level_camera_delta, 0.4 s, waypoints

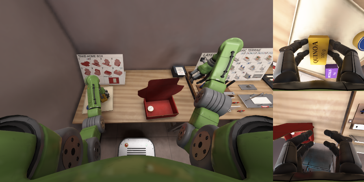R 417 515 418, -17 98 -1, 98 18 8, 30, tips 18 -23 147, 18 23 147, -18 23 147, -18 -23 147. L -313 755 405, 0 100 0, -84 0 -54, 55, tips 18 35 146, 18 -36 147, -18 -36 146, -18 36 147. Base. Head 0 57. Camera 785, 0 84 54, 100 0 0

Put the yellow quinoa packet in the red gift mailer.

R500500500500500500501i500500500m500500500r500500500 L500500500500500500479t500484497i500524494m500524495r500477494 B500500500
